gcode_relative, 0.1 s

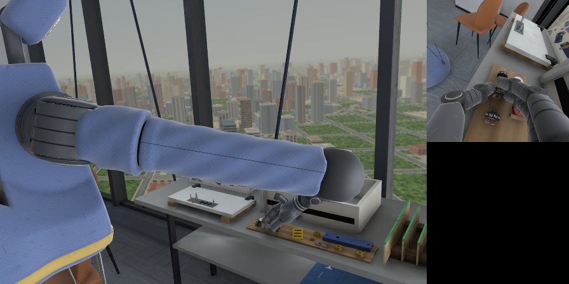R 803 -149 35, -10 76 -64, 89 35 28, 8, tips 0 -17 175, 15 6 173, -15 22 178. Base. Camera -163 -959 684, 64 73 -23, 74 -67 -8

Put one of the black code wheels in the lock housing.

G91 G1 X0.0 Y0.0 Z1.9 A0.0 B0.0 C0.0 S0.0
